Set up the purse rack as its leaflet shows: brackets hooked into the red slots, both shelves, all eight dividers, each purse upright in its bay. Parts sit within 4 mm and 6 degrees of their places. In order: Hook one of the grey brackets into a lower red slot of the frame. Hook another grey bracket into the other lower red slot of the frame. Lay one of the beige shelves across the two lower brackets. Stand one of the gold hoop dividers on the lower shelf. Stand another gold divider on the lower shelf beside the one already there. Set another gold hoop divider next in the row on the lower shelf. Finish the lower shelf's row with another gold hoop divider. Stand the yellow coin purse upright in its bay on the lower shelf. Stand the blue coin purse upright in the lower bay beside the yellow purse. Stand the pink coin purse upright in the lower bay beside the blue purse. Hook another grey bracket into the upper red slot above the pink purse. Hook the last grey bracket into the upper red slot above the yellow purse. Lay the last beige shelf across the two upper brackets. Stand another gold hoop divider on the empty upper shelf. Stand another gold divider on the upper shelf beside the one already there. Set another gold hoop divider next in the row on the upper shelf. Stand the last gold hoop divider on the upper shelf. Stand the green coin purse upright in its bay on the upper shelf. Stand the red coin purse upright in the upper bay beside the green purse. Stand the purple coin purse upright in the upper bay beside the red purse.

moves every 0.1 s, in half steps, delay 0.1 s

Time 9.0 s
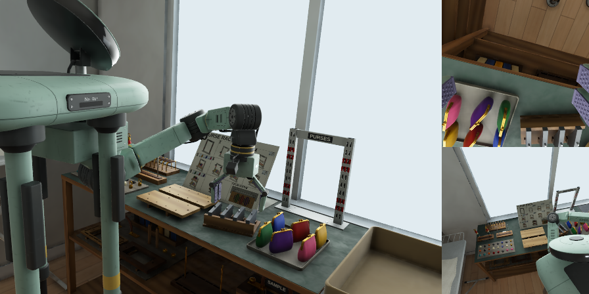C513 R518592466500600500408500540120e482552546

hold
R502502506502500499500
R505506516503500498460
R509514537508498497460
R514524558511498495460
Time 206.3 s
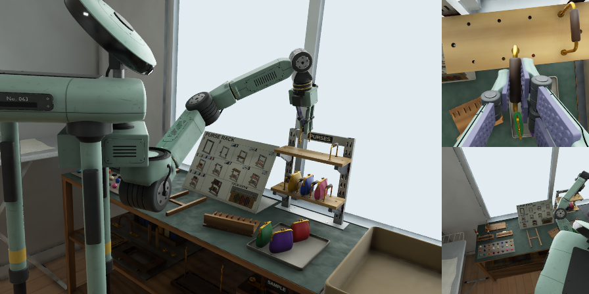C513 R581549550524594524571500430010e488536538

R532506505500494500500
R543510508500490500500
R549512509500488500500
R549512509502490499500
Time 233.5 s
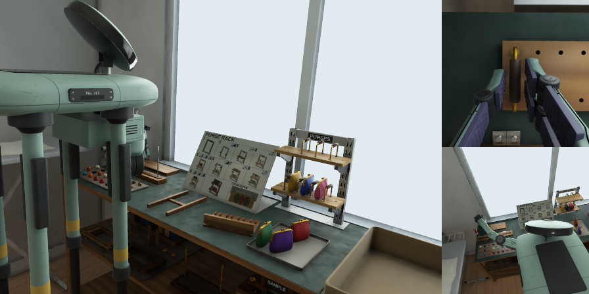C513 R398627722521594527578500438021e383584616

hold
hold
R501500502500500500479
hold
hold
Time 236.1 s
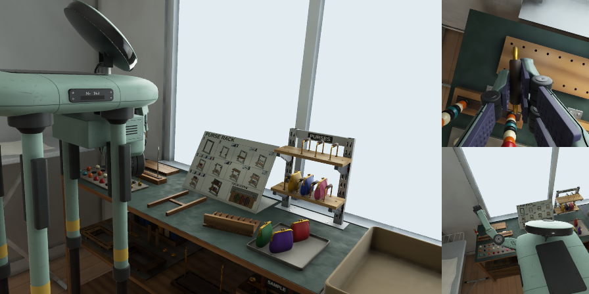C513 R400587710512594532593500463010e376567610

R509408444500474500500
R511412443500474500500
R511414443497474499500
R511416443497474499500
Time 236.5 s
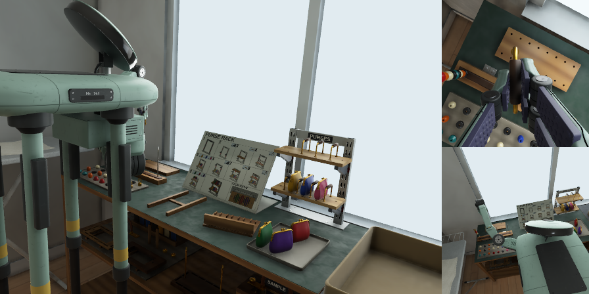C513 R402567698506594535598500482010e372557604

R511424447500476500500
R509436456500480500500
R507456470499488498500
R502474482499492498500
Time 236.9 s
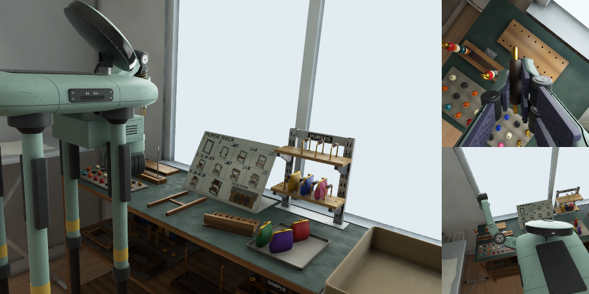C513 R404553688501594535600500497010e373547599

R500490493
hold
hold
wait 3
Re503514512
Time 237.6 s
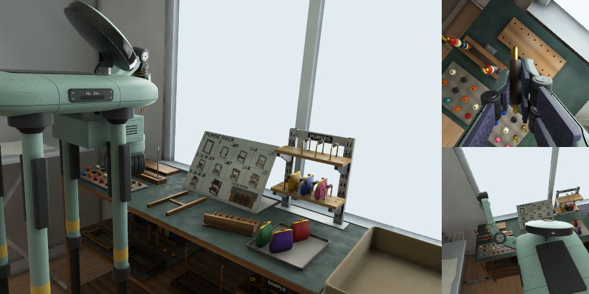C513 R404549686500594534600500501010e373545598

Re507526522
Re509526521
hold
hold
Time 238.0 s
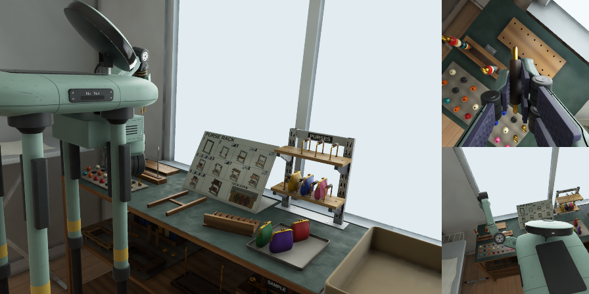C513 R404549686500594534600499501010e374549601

hold
B500499499
B500496495
B500491488
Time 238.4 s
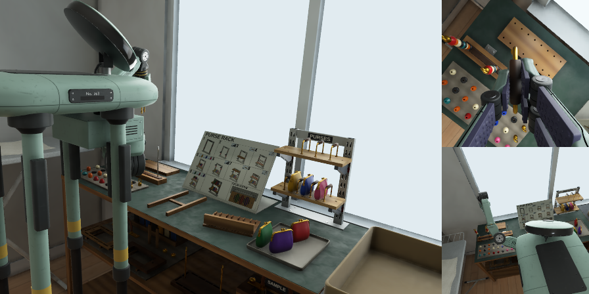C513 R405550686500594534600500501010e375550602

B500485481
B501480475
B501475469
B501472465
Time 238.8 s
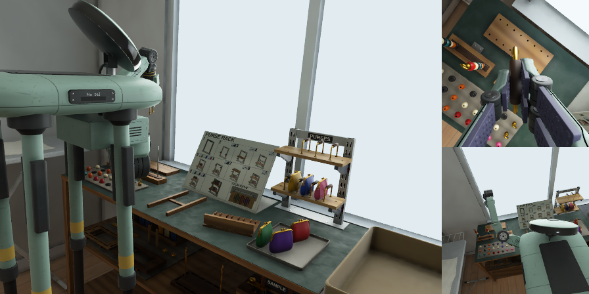C513 R416550682502594534600499497010e385550599

B500467459
B500465456
B500461451
B500460448
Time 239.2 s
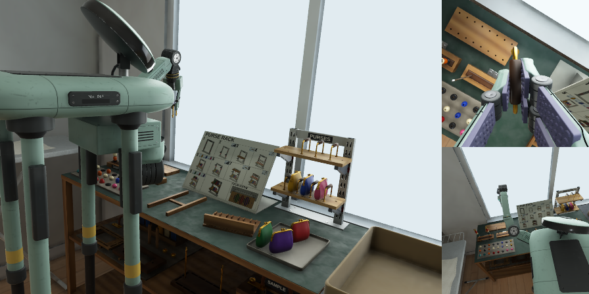C513 R452550668506594534599499484010e408550590

B500459447
B500458446
B500457447
B500457447
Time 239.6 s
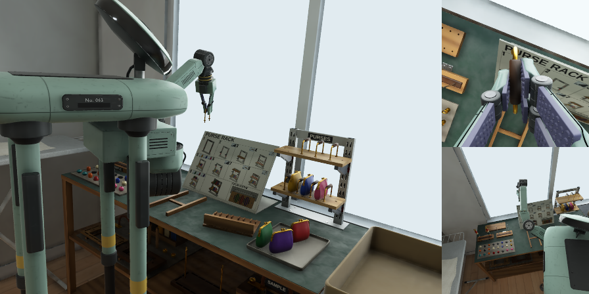C513 R489550647510594533596500470010e438549574

B500458446
B500460449
B500462452
B500465456
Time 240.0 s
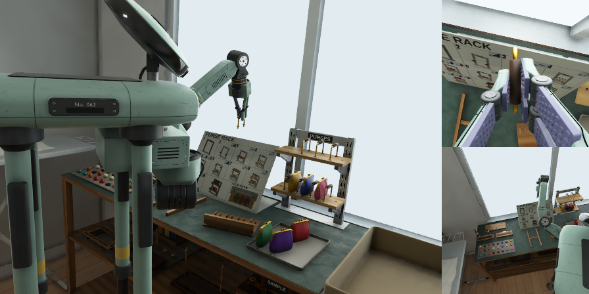C513 R531549613516594530589500454010e465549553

B500469460
B500472464
B500476469
B501481476
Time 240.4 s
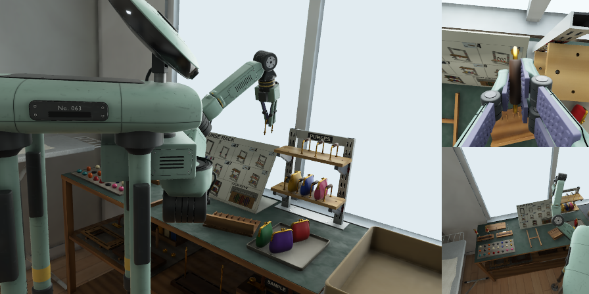C513 R556550586520594528582500443010e483549534

B501486483
B500491489
hold
hold
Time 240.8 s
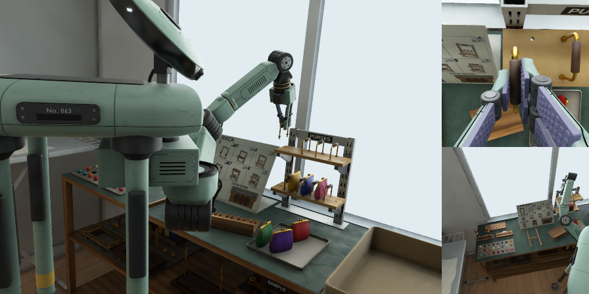C513 R566549572521594527579500439010e490549525

hold
hold
hold
hold
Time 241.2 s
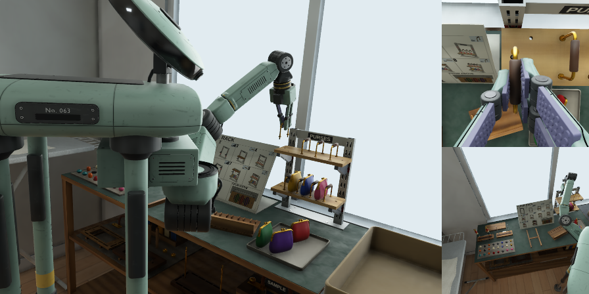C513 R566550572521594527579499439010e490550525

hold
R507502500
R513504499
R519508497
R522510498
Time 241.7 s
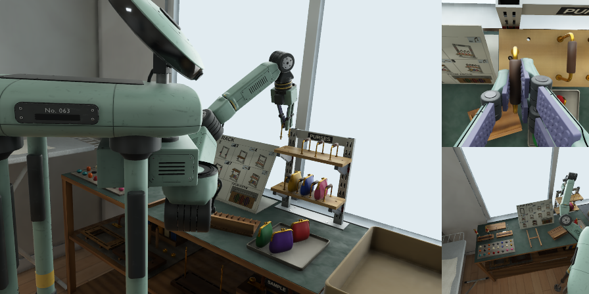C513 R568550572521594527579499439010e492550525

R519510497
R517508496
R509506499
R503502501
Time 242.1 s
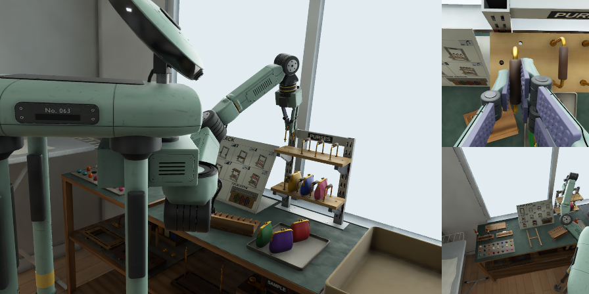C513 R572552571521594527579500439010e494550525

hold
hold
hold
R504504502
R508508505
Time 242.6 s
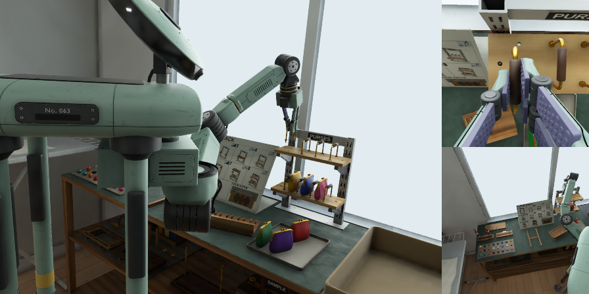C513 R572552571521594527579500439010e494550525

R514518507501502502500
R518524510
R515526509
R512524507
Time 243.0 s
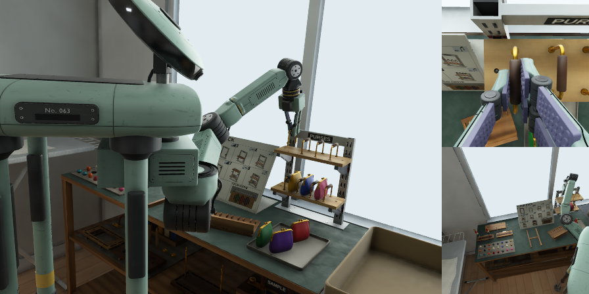C513 R575556573521594527578500438010e496552525

R507520503
R503518501
R500518500
R500520500
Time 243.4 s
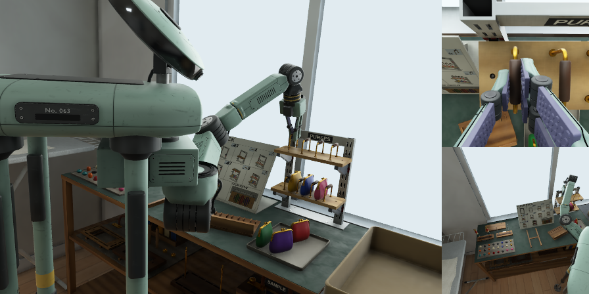C513 R576561574521594527578501438010e496554526

R500514500
R500508500
hold
hold
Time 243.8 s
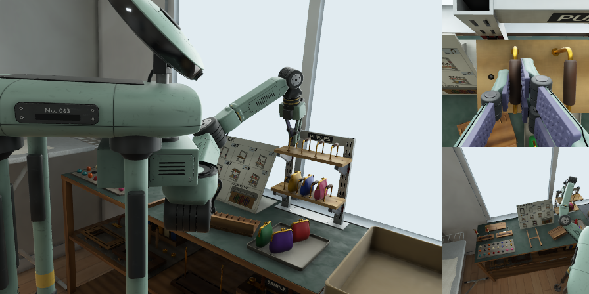C513 R576563574521594527578501438010e495556527

R500502500500500500511
hold
hold
hold
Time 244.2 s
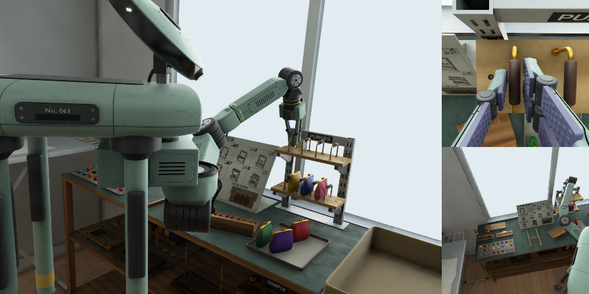C513 R576564574521594528578501438021e495557527

hold
hold
hold
hold
hold
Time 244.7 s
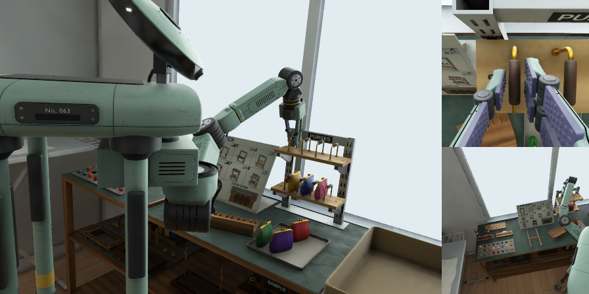C513 R576563574521594527578500438021e495557527

R500494500
R500486500
R499474498
R496462493
R484462479
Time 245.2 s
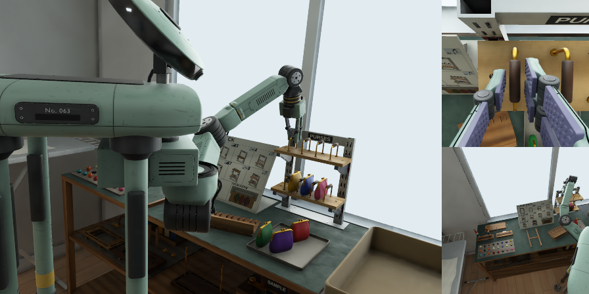C513 R576561574521594527578500438021e496555527

R473472465500500500508
R461492447e441488500
R454514432e419492500
R452534422498498501500e412494497
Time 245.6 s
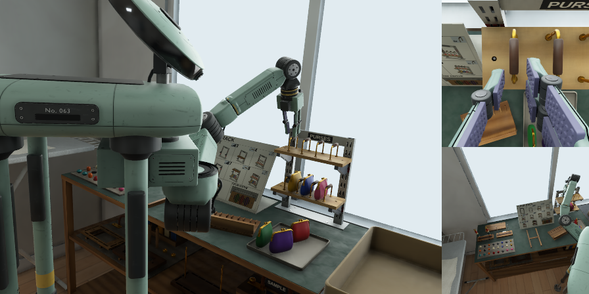C513 R571555566521594528578501438028e489551526

R455548420496496500500e416502495
R458558420496494500500
R459564422497494502500
R464568423495494503500e439506490
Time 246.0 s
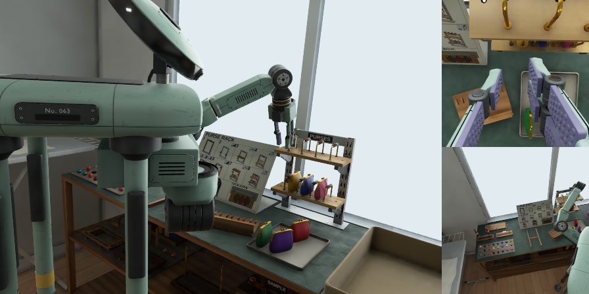C513 R563563552521594528580501440029e471552525

R467572424494494502500e443498485
R468574428494492502500
R469578427495492503500
R473580429497494502500
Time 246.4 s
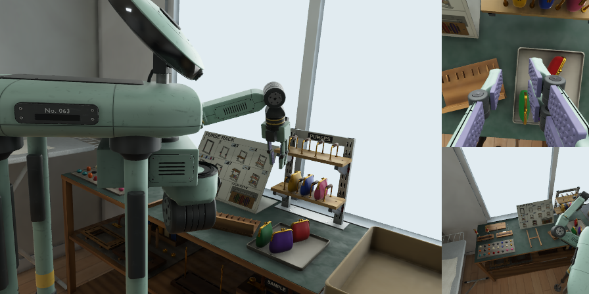C513 R554579533518594527583500444029e459554523

R474580431496494500500
R475582433496494500500
R478582436497494502500
R480572444497496502500
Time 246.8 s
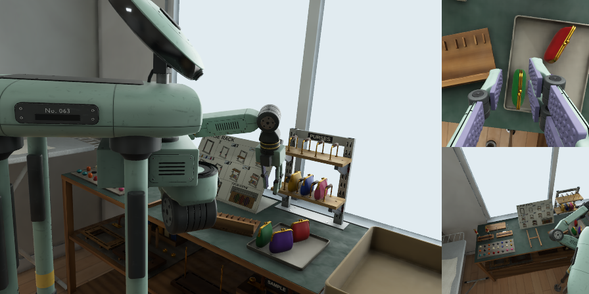C513 R549597518516595527586500448029e454559522

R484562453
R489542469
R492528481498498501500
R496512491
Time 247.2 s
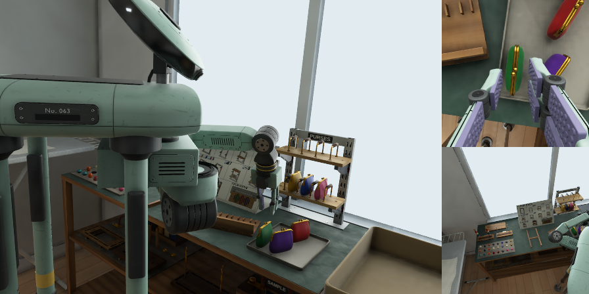C513 R546610508515595526587500450029e452563523

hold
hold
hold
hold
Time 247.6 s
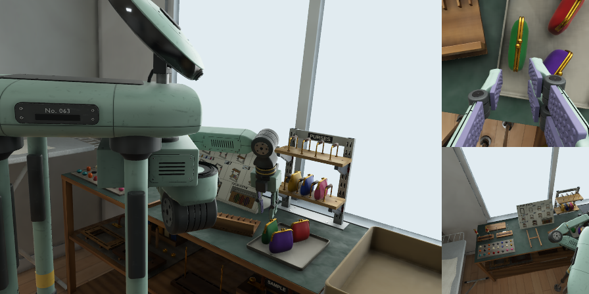C513 R545611507514596526587500451029e452563523

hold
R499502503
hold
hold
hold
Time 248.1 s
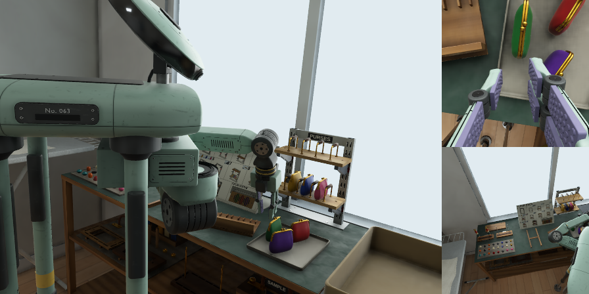C513 R545612507514596526587500451029e452563523

R506500506
R513500516500502500500
R526500529500504500500
R535502539
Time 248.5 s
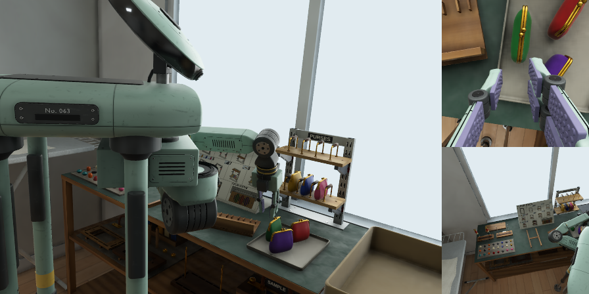C513 R547612510514596525587500450029e453563523

R537510543500502500500
R532520539500504500500
R523532528
R513540516
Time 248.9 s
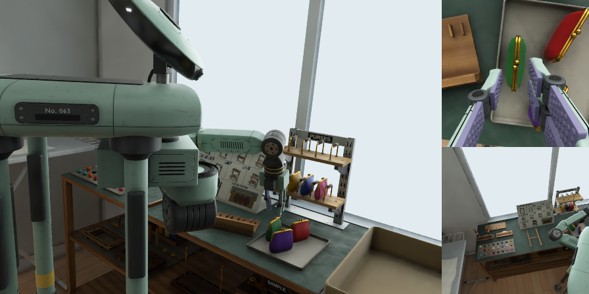C513 R554614517515596525585500448029e458565526

R504540507
R501534502
R500524500
R500514500
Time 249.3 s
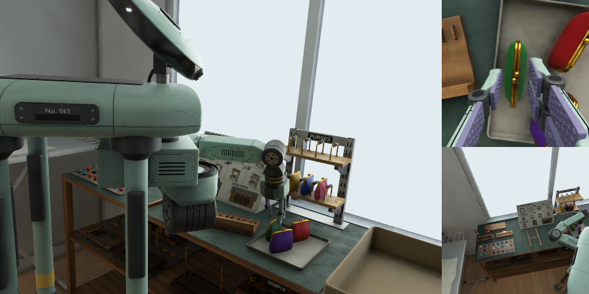C513 R555623520515596525585500448029e459569527

R500506500
hold
hold
R500500500499500498478
hold
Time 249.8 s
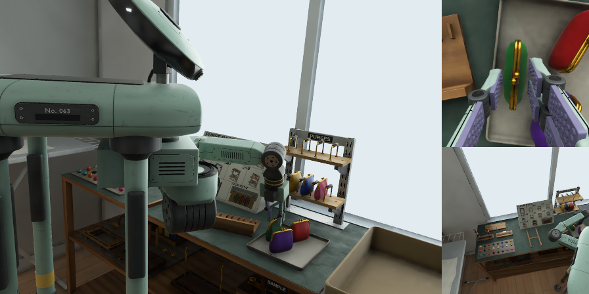C513 R555624520515596525585500448029e459570527

hold
hold
hold
hold
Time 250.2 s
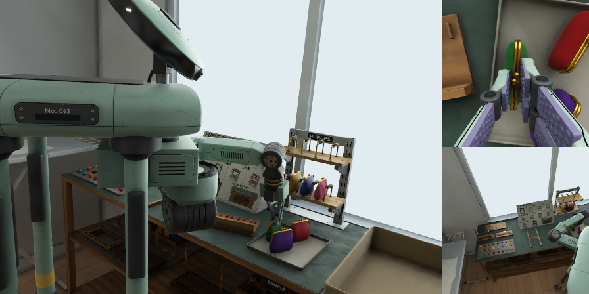C513 R555624520516596524585499448010e458570527

hold
hold
hold
hold
R500496500
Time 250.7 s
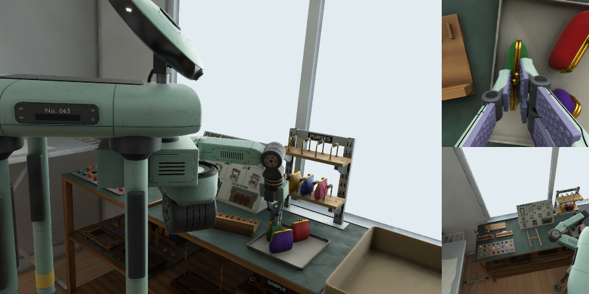C513 R555624520516596524585500448008e458570527

R500492500
R500480500
R498466501e501488497
R493448504e494482494
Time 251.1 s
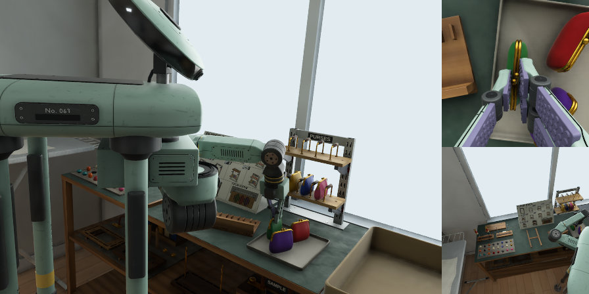C513 R555621520516596524585499448008e458569527

R488432508e492476491
R481418515
R474408522
R474406529
